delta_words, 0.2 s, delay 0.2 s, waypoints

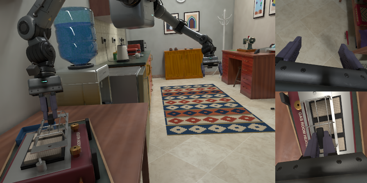R -294 210 579, 12 93 -34, -95 0 -32, 16. L 460 238 1223, -10 67 -73, -99 3 16, 94. Base. Camera 378, -2 25 97, 100 8 0

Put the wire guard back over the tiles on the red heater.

R left 18 down 10 near 26 cw 1 close 16 L up 1 B500500500
